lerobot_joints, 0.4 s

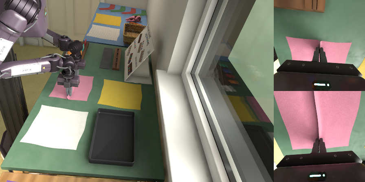R joints -37 17 -24 125 19 -85 -66, 231 -152 13, 0 0 -100, 97 -24 0, 2. L joints -12 13 -46 111 10 -93 -67, 276 23 13, 0 0 -100, 97 -24 1, 2. Torso joints 795. Base. Camera 246 -1150 846, 29 74 -61, 96 -25 16
{"right_j1.pos": -36.8, "right_j2.pos": 17.1, "right_j3.pos": -24.4, "right_j4.pos": 125.2, "right_j5.pos": 19.4, "right_j6.pos": -84.7, "right_j7.pos": -65.8, "right_grip.pos": 2, "left_j1.pos": -11.9, "left_j2.pos": 13.4, "left_j3.pos": -46.2, "left_j4.pos": 110.8, "left_j5.pos": 10.2, "left_j6.pos": -92.6, "left_j7.pos": -66.6, "left_grip.pos": 2, "t1.pos": 794.8, "forward.pos": 0.0, "left.pos": 0.0, "turn_left.pos": 0.0}

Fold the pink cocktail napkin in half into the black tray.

{"right_j1.pos": -36.8, "right_j2.pos": 17.1, "right_j3.pos": -24.3, "right_j4.pos": 125.5, "right_j5.pos": 19.3, "right_j6.pos": -85.1, "right_j7.pos": -65.7, "right_grip.pos": 0, "left_j1.pos": -12.0, "left_j2.pos": 13.5, "left_j3.pos": -46.2, "left_j4.pos": 111.0, "left_j5.pos": 10.2, "left_j6.pos": -92.8, "left_j7.pos": -66.6, "left_grip.pos": 0, "t1.pos": 794.4, "forward.pos": 0.1, "left.pos": 0.2, "turn_left.pos": 0.0}
